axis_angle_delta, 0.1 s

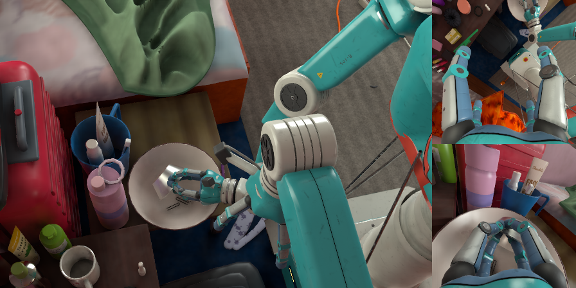R 509 -276 367, 88 -44 -20, -48 -73 -49, 0, tips 0 -5 123, 7 0 123, 0 8 123, -8 0 123. L 419 -12 790, 0 0 -100, 0 -100 0, 126, tips 0 73 123, 73 0 123, 0 -73 123, -73 0 123. Camera 604 212 1489, -17 -45 -88, -97 23 7

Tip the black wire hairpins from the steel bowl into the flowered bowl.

right position: -0.1 0.0 0.0; rotation: 0.39 0.75 -0.53 0.1; thumb: 0.0 3.1 -2.8; index: -3.8 -0.2 -4.3; middle: 0.0 -3.8 -3.8; ring: 3.8 -0.2 -3.7
left position: 0.0 0.0 0.0; rotation: -0.12 -0.99 0.02 0.1
